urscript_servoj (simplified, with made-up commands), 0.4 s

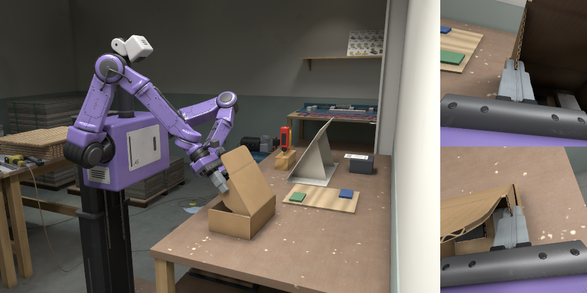R joints 166 -9 31 124 91 26 104, 505 -70 162, 67 -4 -74, -7 -100 -1, 2. L joints 118 32 36 138 -37 111 99, 502 141 125, 99 -1 -14, -1 -100 3, 2. Torso joints 732. Base. Camera 997 -1088 574, -43 87 -23, 90 44 -1
right: servoj([2.8939, -0.1614, 0.5333, 2.1571, 1.5902, 0.4507, 1.8150])
right: rq_move(250)
left: servoj([2.0535, 0.5650, 0.6237, 2.4076, -0.6511, 1.9325, 1.7225])
left: rq_move(249)
set_torso([0.732])
set_base([0.000, 0.000, 0.0000])

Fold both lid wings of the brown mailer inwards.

right: servoj([2.9374, -0.2625, 0.5446, 2.2489, 1.1484, 0.4452, 2.3210])
right: rq_move(247)
left: servoj([2.0118, 0.4791, 0.5276, 2.3738, -0.8640, 2.0848, 1.7235])
left: rq_move(247)
